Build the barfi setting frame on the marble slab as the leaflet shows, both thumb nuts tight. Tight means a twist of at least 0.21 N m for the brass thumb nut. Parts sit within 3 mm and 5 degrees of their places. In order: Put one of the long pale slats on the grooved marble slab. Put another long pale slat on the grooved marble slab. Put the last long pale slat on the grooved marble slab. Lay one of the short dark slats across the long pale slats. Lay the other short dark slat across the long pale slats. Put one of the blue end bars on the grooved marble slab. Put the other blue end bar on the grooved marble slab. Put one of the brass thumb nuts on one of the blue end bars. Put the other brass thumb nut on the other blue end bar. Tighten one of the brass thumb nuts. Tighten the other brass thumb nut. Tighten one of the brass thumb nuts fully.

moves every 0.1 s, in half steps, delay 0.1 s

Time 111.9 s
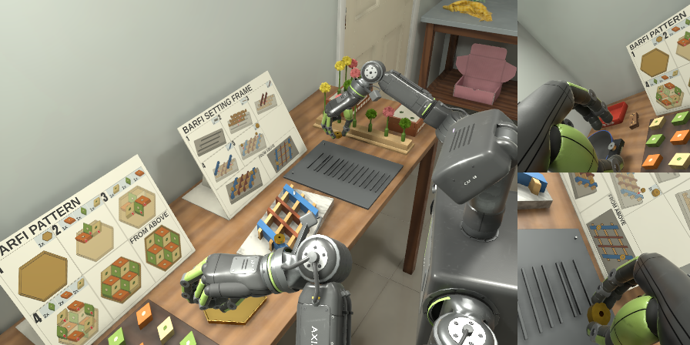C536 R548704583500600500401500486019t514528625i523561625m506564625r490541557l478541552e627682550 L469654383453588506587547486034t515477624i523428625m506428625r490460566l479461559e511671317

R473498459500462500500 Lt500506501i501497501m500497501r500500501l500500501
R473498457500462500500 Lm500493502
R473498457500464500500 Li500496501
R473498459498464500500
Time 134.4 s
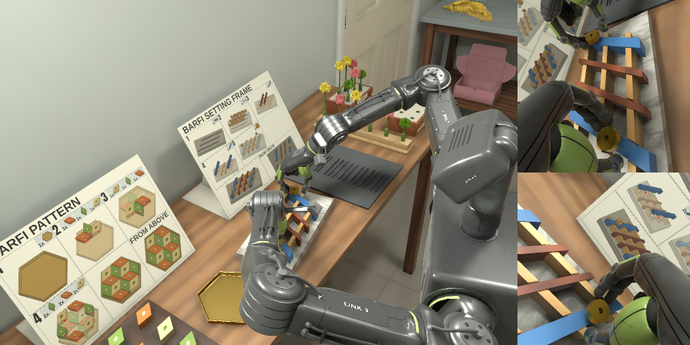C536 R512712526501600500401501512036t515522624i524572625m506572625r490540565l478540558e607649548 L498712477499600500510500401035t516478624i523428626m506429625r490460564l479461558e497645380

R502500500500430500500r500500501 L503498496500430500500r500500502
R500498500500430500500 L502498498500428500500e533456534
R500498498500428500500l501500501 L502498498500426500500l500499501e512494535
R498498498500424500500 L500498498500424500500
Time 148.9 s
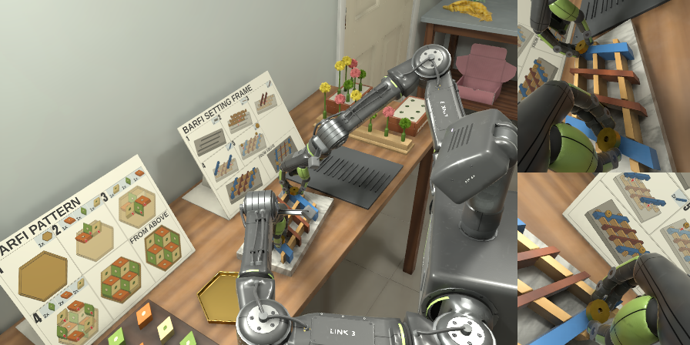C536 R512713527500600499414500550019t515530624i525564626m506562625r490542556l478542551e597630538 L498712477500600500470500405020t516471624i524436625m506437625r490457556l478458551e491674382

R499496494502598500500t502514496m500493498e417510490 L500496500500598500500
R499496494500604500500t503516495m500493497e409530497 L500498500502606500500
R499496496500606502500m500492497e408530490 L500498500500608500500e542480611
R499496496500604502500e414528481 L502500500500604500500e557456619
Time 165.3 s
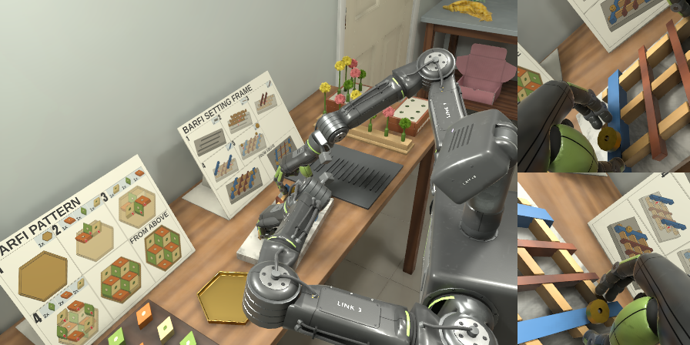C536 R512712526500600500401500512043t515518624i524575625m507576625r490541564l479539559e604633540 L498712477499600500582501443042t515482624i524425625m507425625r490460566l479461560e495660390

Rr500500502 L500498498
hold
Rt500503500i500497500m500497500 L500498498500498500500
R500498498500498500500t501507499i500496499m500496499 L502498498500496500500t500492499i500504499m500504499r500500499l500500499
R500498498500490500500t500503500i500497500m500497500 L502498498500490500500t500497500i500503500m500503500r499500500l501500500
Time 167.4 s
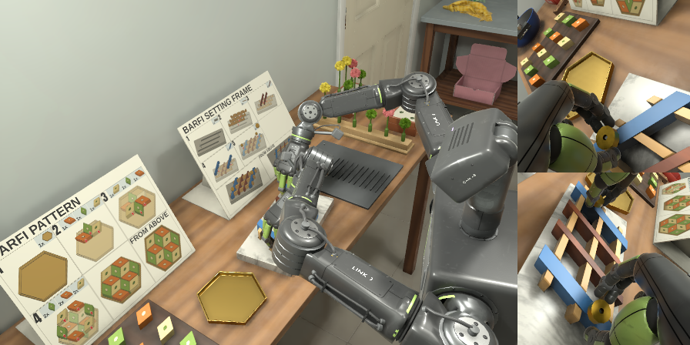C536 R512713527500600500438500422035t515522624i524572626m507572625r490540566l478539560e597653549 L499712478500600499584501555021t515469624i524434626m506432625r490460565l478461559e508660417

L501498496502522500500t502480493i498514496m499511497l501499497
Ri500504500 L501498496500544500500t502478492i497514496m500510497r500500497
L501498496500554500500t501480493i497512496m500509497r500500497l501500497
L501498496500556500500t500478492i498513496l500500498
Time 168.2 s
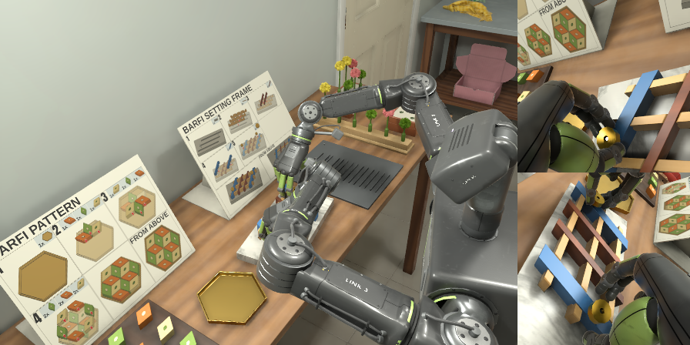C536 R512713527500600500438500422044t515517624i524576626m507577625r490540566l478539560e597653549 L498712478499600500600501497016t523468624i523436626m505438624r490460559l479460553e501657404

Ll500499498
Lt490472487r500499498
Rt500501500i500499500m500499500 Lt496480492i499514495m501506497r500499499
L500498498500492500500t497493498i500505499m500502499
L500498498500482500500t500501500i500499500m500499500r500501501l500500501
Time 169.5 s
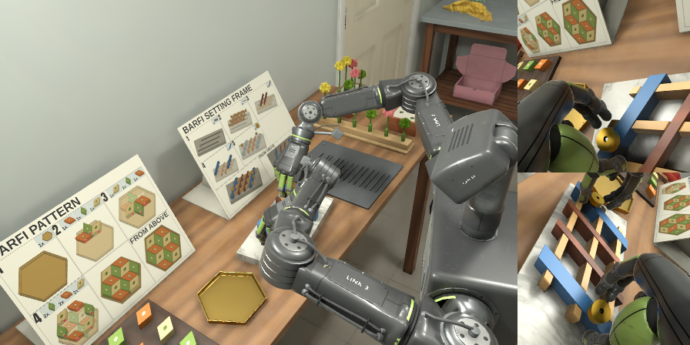C536 R512713527500600500438500422043t515518624i524575626m507576625r490540566l478539560e597653549 L498712478500600500599501513043t517481625i523422625m506424625r490459563l479461558e503658408

Rt500503500i500497500r499500500 Li500501500m501500500
R500498498500498500500t501509498i499495499m500496499r500500499 L501498496500498500500t500492499i500502500m500502500r500499500l500500499
R500496498500498500500t500498500i500500501m500499500r500500501 L501498496500498500500t500499500m500501500r500499500l501500500
R500496498500498500500i500501500 L500498498500498500500
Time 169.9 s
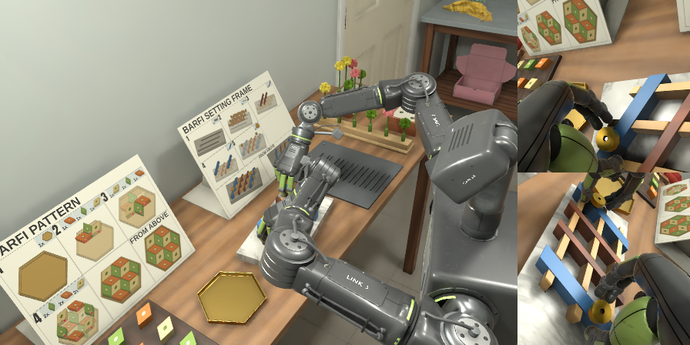C536 R512713527500600500439500421031t515525623i523570625m507571624r490540566l479539559e597653549 L499712478500600500599500514035t515476624i523426625m507427625r490460566l478461559e503658408

Ri500502500m500501501 L500498498500490500500t500503500m500501500l500500501
R502498498500506500500t500498501 L500498498500456500500r500501500
R503498496500514500500 L502498498500426502500t500495500i500505500m500505500e535512557
R502498498500506500500 L504498501500440502500t500495500
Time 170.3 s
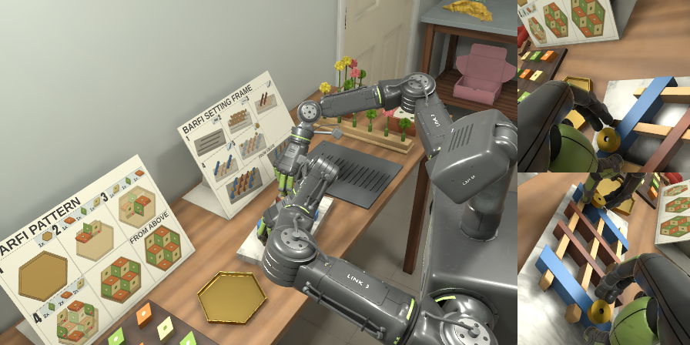C536 R512713527500600500437500422036t515522624i523572625m507572625r490540566l479539559e598653549 L498712478500600500593500536035t515478624i523428625m507428625r490460566l478461560e506659414

R500498498502494500500 L502498498500470502500i500505500m500505500
L501498496500488500500t500496500i500505500m500505500
R501496496500498500500 Lt500496500i500505500m500499500
Lt500496500i501500500m500499500
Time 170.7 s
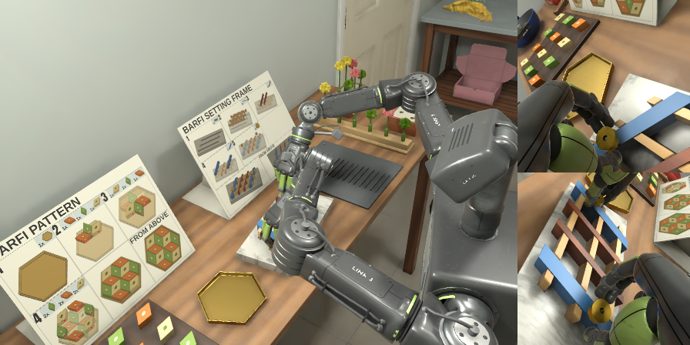C536 R511713527500600500438500422036t515522625i523572625m507572625r490540566l479539559e597653549 L498712478500600499583501556024t515472624i523434626m507433625r490460566l478461560e508660417

Lt500499500i500502500m500501500
Lt501488497i499508498m499508498r500499499l501500499
Lt502479493i498513496m499513496r500500497l501500497
Rt500496500i500504500m500504500 L501500496502514500500t502477491i498514495m499513495
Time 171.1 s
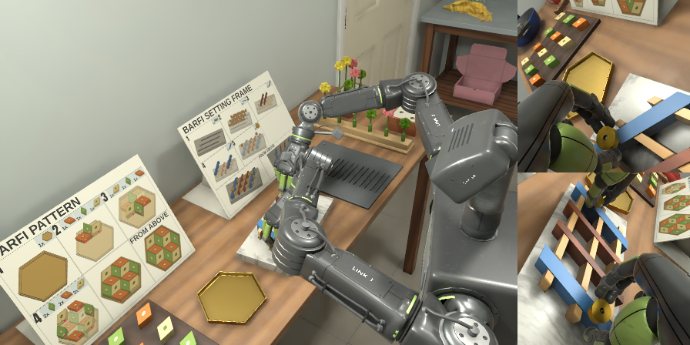C536 R512713527500600500438500422036t515522625i523572625m507572625r490540566l479539559e598653549 L499712478500600499583501555021t515469624i524435626m506433625r490460565l479461559e508660417

L501498496502536500500r500500497
Rt500496500 L501498496500550500500t501478492i498512496m500511496r500500497l501500497
L499498496500554500500
L498496498500556498500t498476491i498513496m500512496r500500497e478484460
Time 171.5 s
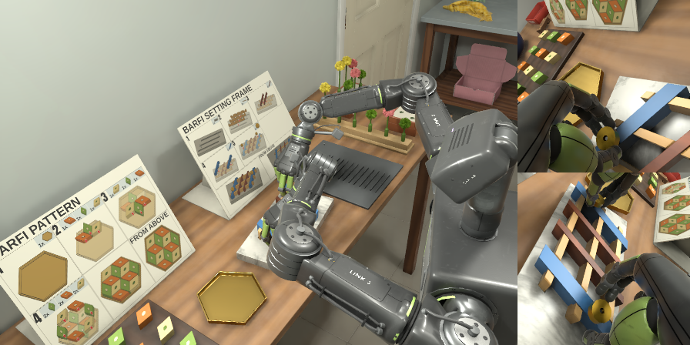C536 R512712527500600500438500422043t515518625i523576625m507576625r490540566l479539559e598653549 L499713478499600499595501531018t519469624i524436625m505436625r490460562l479461556e504659411

L500496498500556498500t497473488i498515495m500512495r500500497l500500498
L501498496500544500500t496470487i498516495m500513495l500500498
L501498496502522500500t494470487r500499497l500499498
Lt492471488
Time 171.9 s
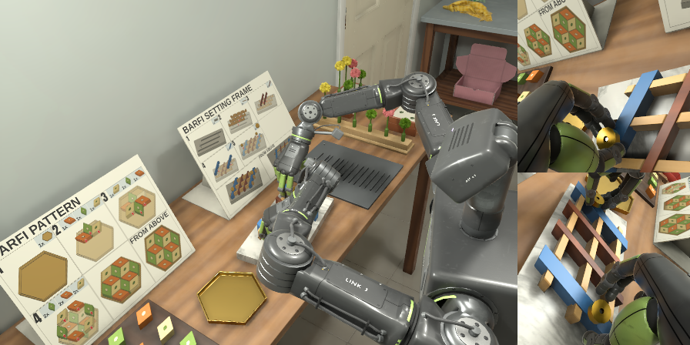C536 R512712527500600500438500422044t515518625i523576625m507576625r490540566l479539559e597653549 L498712478499600500600501497016t523468624i524436625m505438624r490460559l479461553e501657404

L500498498500502500500t490471487i498517494m501511495l500499499
hold
Lt489471487r499499499l500499499
L500498498500514500500
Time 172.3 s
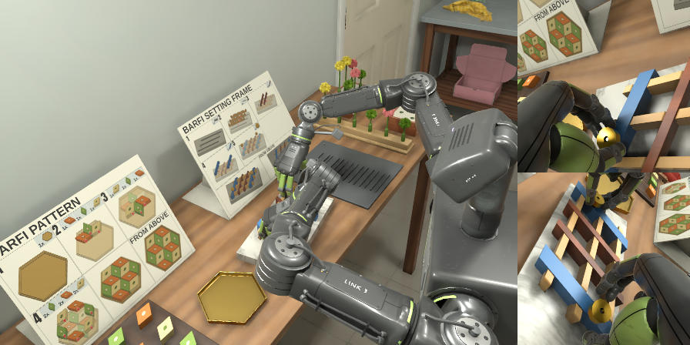C536 R512713527500600500438500422044t515518625i523576625m507576625r490540566l479539559e598653549 L498712478499600500600501496016t523468624i525436625m506438625r490459557l479460552e501657404

L500498498500538500500t488471487i497516495m500511495r499498499l500499499
L501498496500556500500
L499498494500562498500t488471487i497512496m500513494e479500446
L499498494502550498500
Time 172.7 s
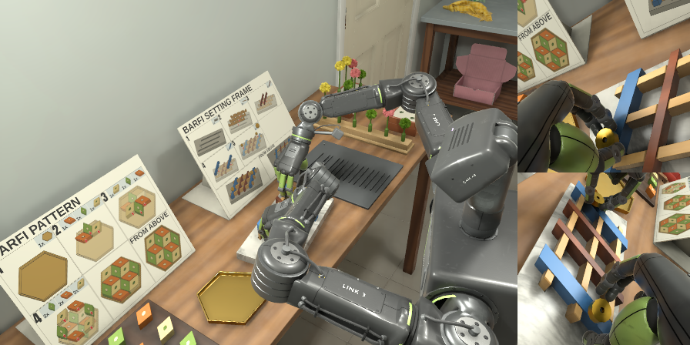C536 R512713527500600500438500422044t515518625i523576625m507576625r490540566l479539559e598653549 L498712478499600500595501467015t522468624i525439625m506437625r490458556l478458551e497657395

L499498494502524500500t486471487
L499498496500508500500
R500498498 Lt484472487
hold
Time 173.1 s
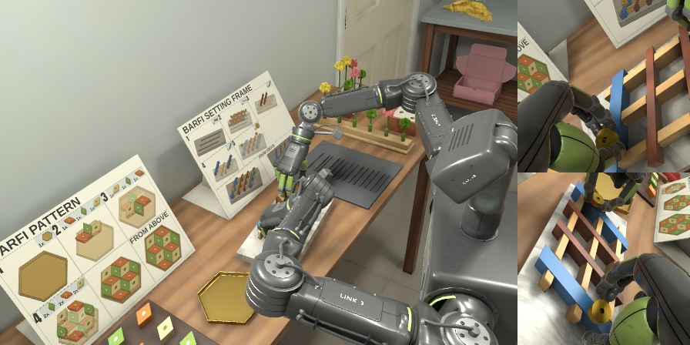C536 R512713527500600500438500422044t515518625i523576625m507576625r490540566l479539559e597653549 L498712478500600500588500453015t523467624i524439625m505436625r490458556l478458551e496658393

hold
Li498509496m500516493
R499496494
Li499506498
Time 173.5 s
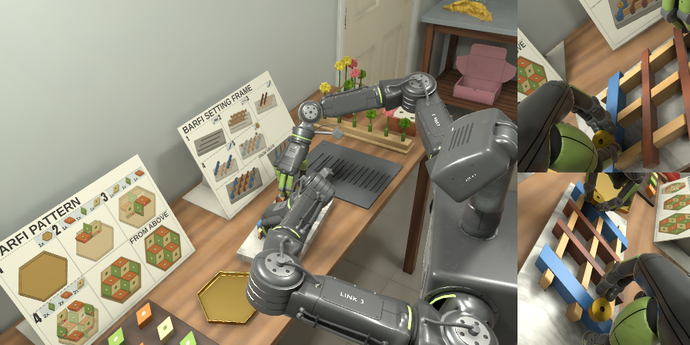C536 R512713527500600500438500422044t515518625i523576625m507576625r490540566l479539559e597653549 L499712479500600501588500452013t518466623i524442624m507435625r490458556l478458551e496658393

hold
hold
Rt500501500i500499500m500499500 L492496486498490502500t495480492i499505498m499513495
L492496486498480502500t496493498i500502500m500505499
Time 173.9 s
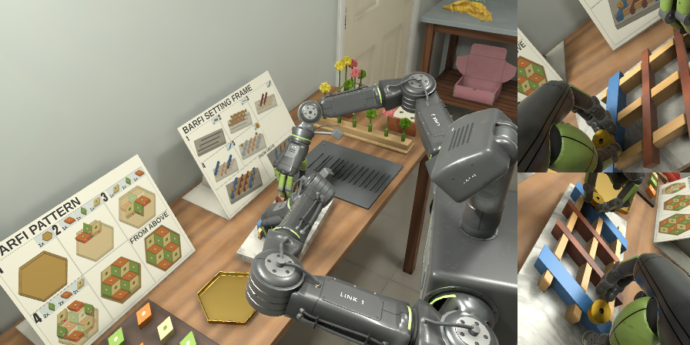C536 R512713527500600500438500422044t515518625i523576625m507576625r490540566l479539559e597653549 L499712479500600501588500452013t518466623i524442624m507434625r490458556l478458551e496658393

L494498489498476502500t500501500i500499500m500499500
L494498489500476500500t499503500i500497500m500497500
L496498489500484500500t499504500i500495500m500496500
L497498491t496513500i501486500m499488499r500500503l500500503
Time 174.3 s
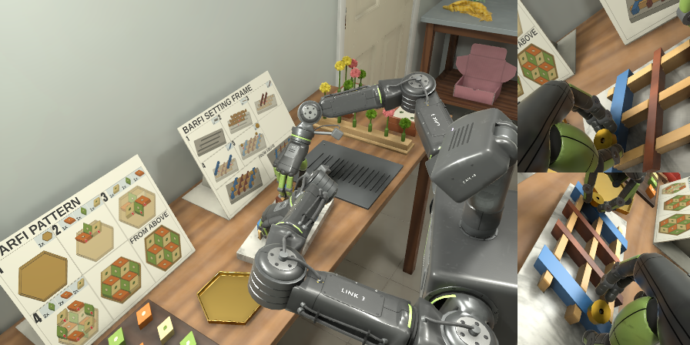C536 R511713527500600500438500422042t515518625i523575625m507575625r490540566l479539559e597653549 L499712478500600501594501467020t521470624i525438625m508432626r490458556l478458551e497657396

Lt494515500i500485500r500501504l500501503
Lt494513500i498486500m499496500r500502507l501502506
Lt498504500i498496500r500501504l500501504
Lt500499500i499501500r500500504l500500503
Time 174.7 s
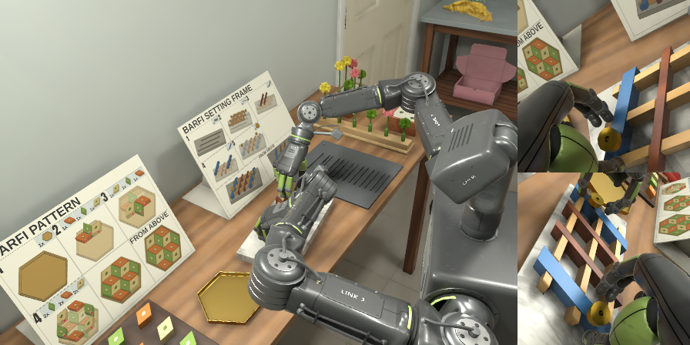C536 R511712526500600500438500422042t515518625i523575625m507575625r490540566l479539559e597653549 L498712477500600500595501468047t514484624i524422625m507422625r490459561l478460555e498657396

R504498499 L502498498t501497500r500500502l500500502
R504498501 L502498498r500500502
Lr500500502
L502498498r500500502l501500501
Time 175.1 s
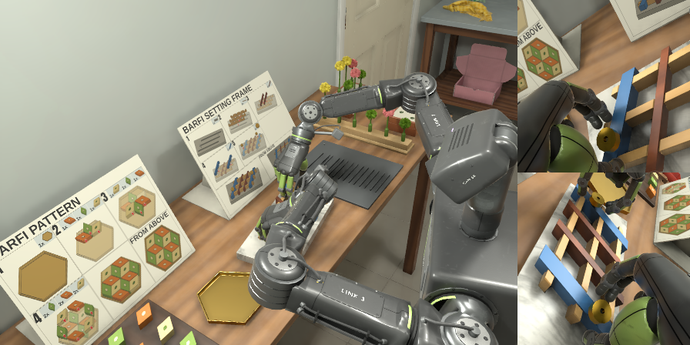C536 R512713527500600500438500422042t515518625i523575625m507575625r490540566l479539559e598653549 L498712478500600500595501468043t515482624i524424625m507424626r490459564l478460558e498657397

hold
Lr500501501
R501496496500498500500t500504499m500498499r500500499 L502498498500498500500t500497500i500501500m500502499l500501501
Rt501514497i500495499m500494498r500500498l500501499 Lt501487498i499506499m499507498r500500498l500500499
R502498498500496500500t500505499i500499500m500498499r500500499l500501500 L500498498500498500500t502476494i499511498m499513496r500500497l500500497
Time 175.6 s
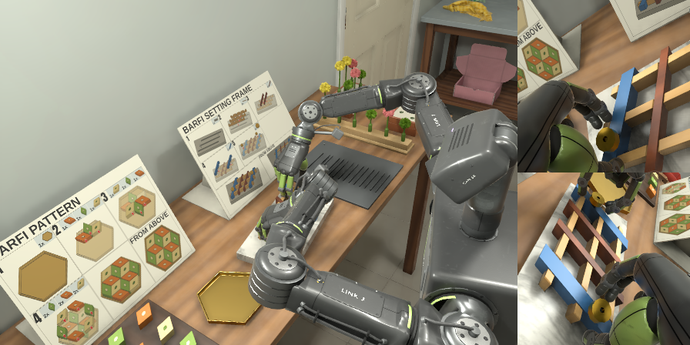C536 R512712527500600500439500421040t515520624i523575625m507574625r490540566l479539559e597653549 L499712478500600500595500469041t515481624i524425625m507425625r490460566l479461559e498657397

R502498498t501514497i500493499m499493499r500500498l500500499 L500498498500496500500t503469490i499516497m499516495l501500497
Rt500497501i500501501m500501501r500500501l500500501 L500498498500480500500t499507502i501499502m500497502r500500502l500501502
R500498498502502500500t500502500i500498500m500498500r500500499l500500499 L498496498500452502500t499511503i501494502m501494503r500500502l500501502
R500498498502506500500t499491502i500502501m500503501r500500501l500500501 L500498500500432502500t500512503i500493502m501493503r500500502l500500502
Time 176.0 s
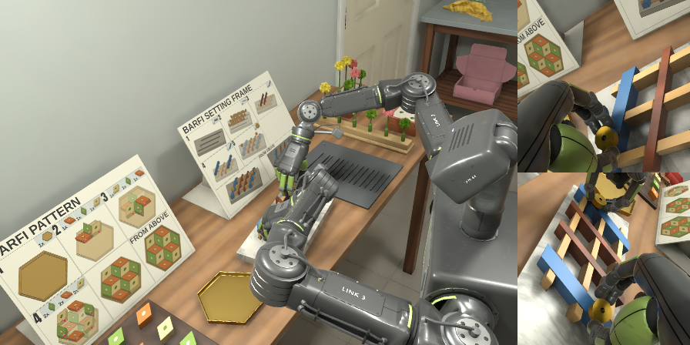C536 R512712527500600500440500420027t516529623i523571625m506570624r490540565l479539559e597653549 L499712478500600500598500479024t515471623i524432625m506432624r490460565l479461558e500657401

R500498498500508500500 L502498500500426500500t500507501i500497500m501497501e532504562
R502496498500508500500t500494501m500502501 L502498498500426500500t501502500
R503496496500506500500 L502500498500426502500i500501500
R501496496 L502498498500440502500t500492500i500506500m500506500
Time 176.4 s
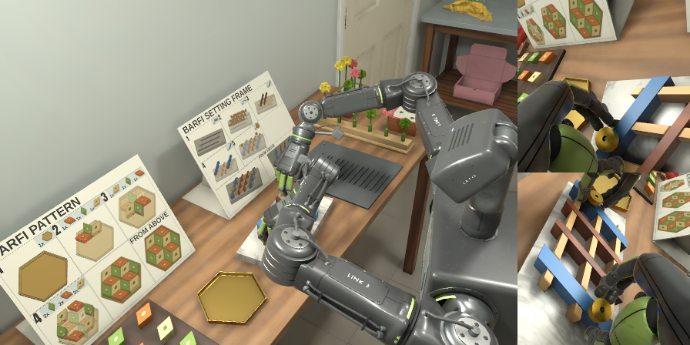C536 R512713527500600500435500424036t515522624i523572625m506572625r490540566l479539559e598653549 L499712478500600500594500533038t515480625i524428625m507427626r490460566l479461559e506659414

R501498496500494500500 L502498498500464502500t500493500
R501498496500490500500 L501498496500484500500i500506500m499507500
Lt500494499i500506499m499502499
Lt500495500i500501500
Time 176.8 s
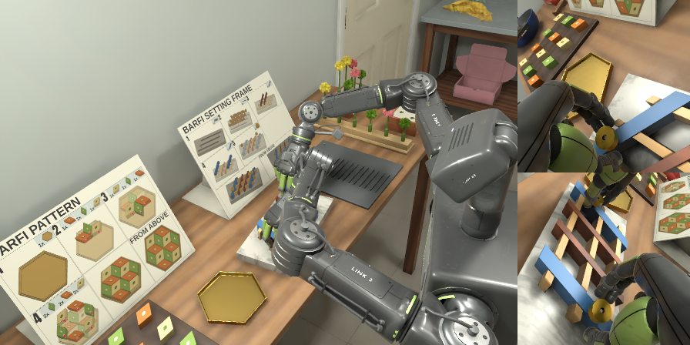C536 R512713527500600500438500421036t515521624i523572626m506572625r490540566l479539559e597653549 L499712478500600500584500555026t515473625i524433626m506433626r490460566l479461559e508661417

L502498498500500500500t500495500m500500499
Lt500496499i499504499m500504499
Lt502485495i498511497m500510497r500500498l500500498
Lt503474489i498518494m500516494r500500497l501500497
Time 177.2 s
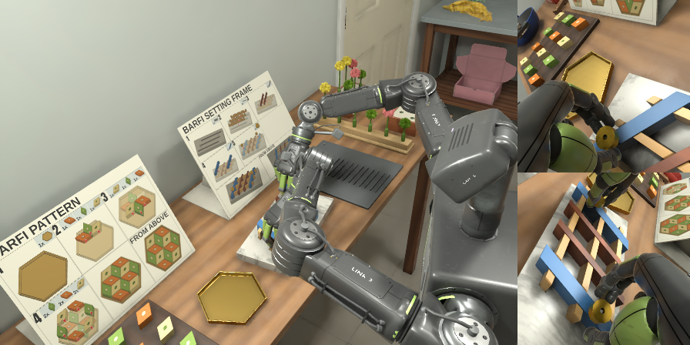C536 R512713527500600500438500421036t515521624i523572626m506572625r490540566l479539559e598653549 L499712478500600500583500555021t515469624i524434626m506434625r490460566l479461559e508661417

Lt504471487i497518494m500516493
R498498498 L502498498t503479492i498514496m500511496r500500497l501499497
Lt503478491m499512495r500500497
Lt503480493m499511496l500500498
